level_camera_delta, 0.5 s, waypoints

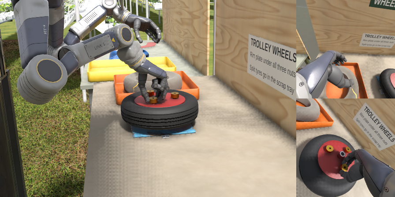R 3 348 1148, 0 100 1, 89 0 46, 18, tips 19 31 124, 24 64 125, 5 64 125, -10 42 56, -22 41 51. L -2 216 1573, 30 73 -61, -93 6 -37, 65, tips 15 -7 124, 21 -87 125, 4 -87 126, -13 -87 122, -28 -89 109. Base. Camera 457, -1 29 96, 100 3 0

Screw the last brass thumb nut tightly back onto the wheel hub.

R500501502499581500504t500497500i500503500m500503500r500499500l501499500 L500500501500500500499t500500500i500499500m500499500r500500500 B500500500
